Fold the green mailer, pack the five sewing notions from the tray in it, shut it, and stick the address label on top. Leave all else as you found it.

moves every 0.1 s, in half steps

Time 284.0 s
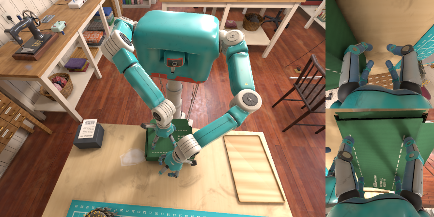C554 R498666329500600496570502571126t500427623i570500624m500569624r427500623e455577377 L500679295458589485564517425046t500530623i530500623m500470623r470500623e580621345

Ri501500499m500501500
Ri502500499
Rm500502499e492506498
R501500503e482520492
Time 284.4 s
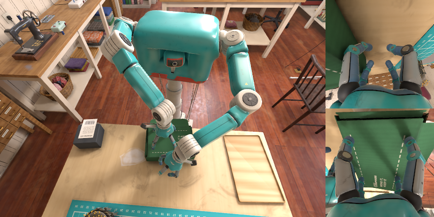C554 R498666329500600496571502571126t500427623i571500623m500570624r427500623e454577377 L500679295458589485564517425046t500530623i530500623m500470623r470500623e580621345

Ri501500500m500502499e468532490
R499500504i501500500m500502499e466540487
Rm500502499e466544489
R499498504499500502500m500502499e469550490 Li499500500
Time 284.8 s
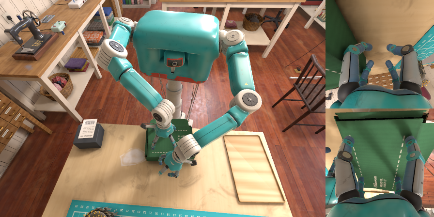C554 R498667329500600496571502571126t500427623i572500623m500572623r427500623e447585375 L500680295458589485564517425046t500530623i530500623m500470623r470500623e580621345

R499498502e475552492
R499500502e477556495
Re480558498 Le500500500
Re484560499
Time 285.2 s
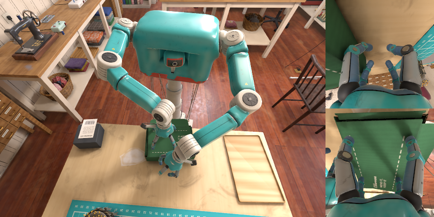C554 R498667328500600496571503571126t500427623i573500623m500573623r427500623e442597374 L500680295458589484564517425046t500530623i530500623m500470623r470500623e580621345

Re489560501
Re495556503
R502482507496500501500e493528502
R501462511492500499500m500499500e485496500
